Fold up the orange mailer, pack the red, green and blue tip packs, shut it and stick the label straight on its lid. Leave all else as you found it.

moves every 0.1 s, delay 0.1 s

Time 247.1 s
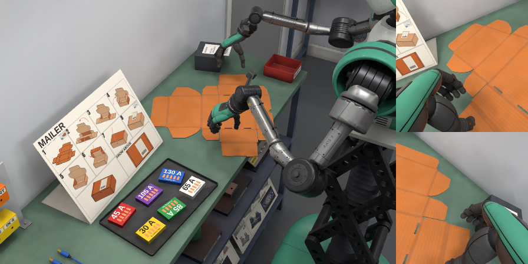C540 R532766670507597478405513528084t515497624i521596626m504596625r487597622l472597605e634724656 L525766575521596520593487466045t515483625i521423625m504424625r488423621l472421609e570732478

R487533490502499499500 L490535492500499499500
R488530492503500500500 L490531493
R493524495502500500500 L494524496
R498517499 L498517498
R500513500 L501513500
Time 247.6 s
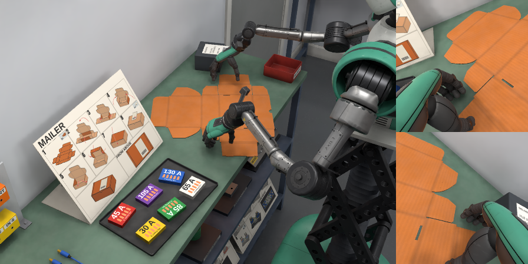C540 R527780667509598481405514528084t515497624i521596626m504596625r487597622l472597605e628725650 L521781572522596520593486466045t515483625i521423625m504424625r488423621l472421609e573734477

R501511500 L501512500500500501500
R501508500 L500508500
hold
Lr500498501
hold
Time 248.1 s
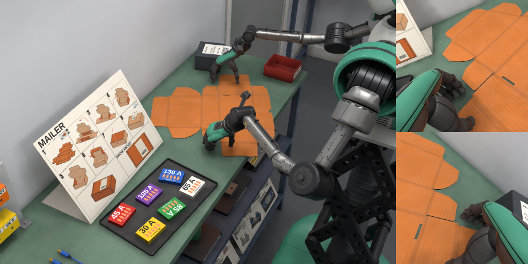C540 R527783667507598482405512528084t515497624i521596626m504596625r487597622l472597606e628726649 L521784572520596520593488466045t515483625i521423625m504424625r488425621l472421609e574735478

Lr499498501
R503504498m499501501 L503503501r499497501
R507503496 L506502503m499499501
R510503493 L509502504
R513502492m500499502 L510502505r500498502
R518502489499502498500 L507502501500501498500
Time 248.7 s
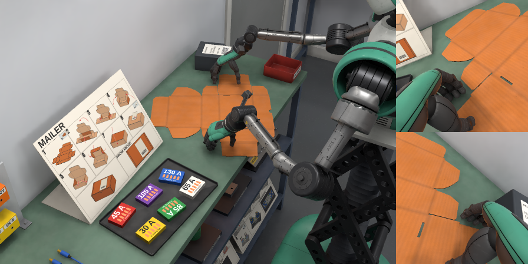C540 R528783666507598482405512528085t515497624i521596626m503598625r487597622l472597605e630727650 L522784572520596520593488467045t515483625i521423625m504424625r487423621l472421609e575735478

R524503485499503498500m501497501 L501502493500503498500m501500500e497493491
R529503481499504498500 L497503487500504499500
R531503480499504498500m501495500 L495503483500505499500r499500500
R531503479499504498500 L495502484500504499500
R529503478499504498500 L494502485500504499500r499499500
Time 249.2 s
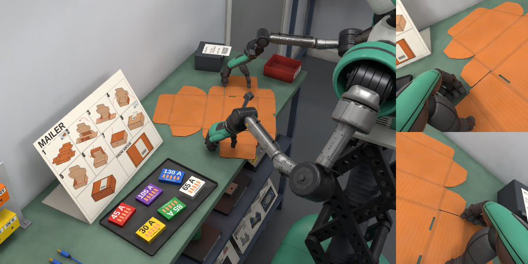C540 R539783659506598482406512533085t515497624i521596626m504598625r487597622l472597606e644733651 L523783570521596519592488462045t515483625i521423625m504424626r488423622l472421609e574733474

R529502478499504498500m500496501 L494502486500504499500r499499500
R529502478499504498500 L495502487500504499500
R529502478499504498500 L496502487500504499500
R528503477498504498500m499497500 L497501489500504499500
R528503476498504498500m499498500 L497501489500504499500
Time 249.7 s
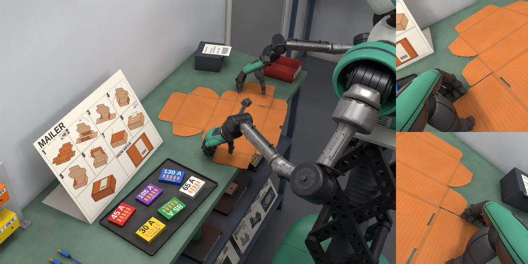C540 R552783649505598481409512539084t515497624i521596626m504596626r487597622l472597605e658738651 L520784564522596518589488456045t515483625i521423625m504424626r488424622l472421609e573728469

R528503476499504498500 L497501490500504499500
R528502477499504499500e524501498 L499501489499503499500r499498500
R526502479499503498500 L503502490499503499500
R524502482499502498500 L508502490
R522502486m500499500 L514502490r499499501
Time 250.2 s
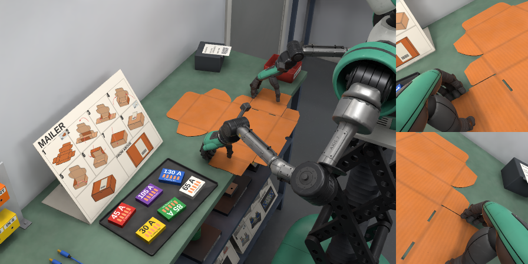C540 R566783637503598480412512545084t515497624i521596626m504596625r487597622l472597606e670739649 L520784558524596516586487450045t515483625i521423625m504423626r487422621l472421609e573724465

R517502490 L514502491
L509502495r500501501
R503502498 Lr500502500
Rm501499500 Lr500503500
Lr500503500
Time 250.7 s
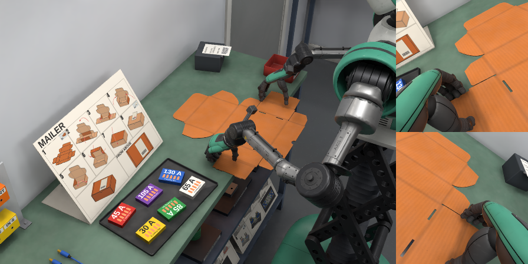C540 R572783633504598480412513546084t515497624i521596626m504596625r487597622l472597605e676738649 L524783555523596516585488449045t515483625i521423625m504423625r487421622l472421609e575722461

R501499500 L502499499r500503500
R501485499m500499501 L502485499
R501472500m500499501 L501470500m499500500
R500475500m499500500 L500473500r501500500
R500489500m500501500 L501488500
